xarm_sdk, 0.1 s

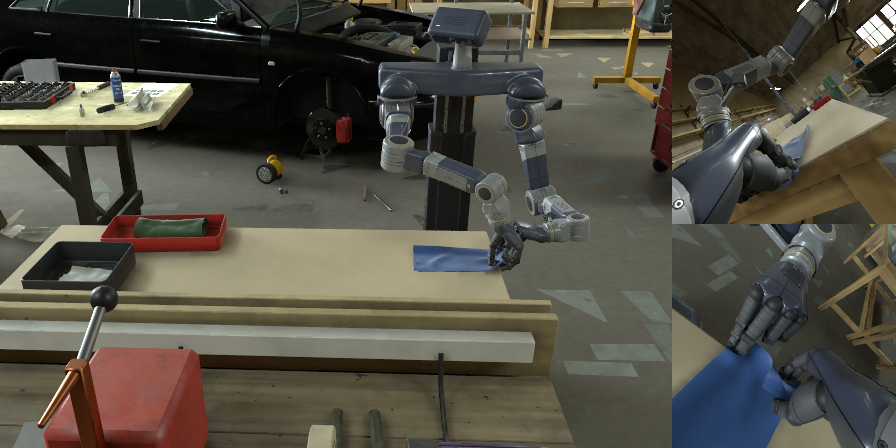R 540 74 837, 5 -32 -94, 0 95 -33, 19, tips 15 30 125, 24 65 126, 6 64 126, -10 40 66, -21 39 60. L 445 97 835, 12 -71 -70, -12 69 -72, 0, tips 14 -40 125, 24 -45 124, 7 -49 126, -10 -43 56, -22 -41 51. Base. Camera 2217 -292 1744, -90 -5 -43, -5 100 -1
right.set_servo_cartesian([540.1, 74.3, 837.0, -161.0, 2.6, -178.9])
right.set_gripper_position(169)
right.move_thumb(14.8, 30.5, 124.7)
right.move_index(24.1, 64.9, 125.7)
right.move_middle(6.3, 64.1, 125.9)
right.move_ring(-9.6, 40.3, 65.8)
right.move_little(-21.4, 38.8, 59.6)
left.set_servo_cartesian([444.5, 96.9, 835.2, -134.2, 0.2, -170.3])
left.set_gripper_position(0)
left.move_thumb(13.9, -39.8, 125.3)
left.move_index(24.3, -45.5, 124.0)
left.move_middle(7.0, -48.6, 126.2)
left.move_ring(-10.0, -42.8, 56.1)
left.move_little(-21.7, -41.4, 51.1)
base.move(0.0, 0.0, 0.0)

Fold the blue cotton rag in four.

right.set_servo_cartesian([540.7, 75.9, 835.3, -160.9, 2.6, -179.0])
right.set_gripper_position(149)
right.move_thumb(15.4, 34.0, 123.7)
right.move_index(23.0, 63.5, 125.2)
right.move_middle(6.3, 62.8, 124.9)
right.move_ring(-9.7, 40.5, 65.7)
right.move_little(-21.1, 38.8, 59.5)
left.set_servo_cartesian([444.6, 96.5, 835.2, -134.2, 0.1, -170.3])
left.move_thumb(18.4, -69.3, 112.1)
left.move_index(19.7, -36.2, 119.3)
left.move_middle(4.3, -34.8, 117.6)
left.move_ring(-10.3, -42.3, 56.3)
left.move_little(-21.1, -40.6, 51.4)
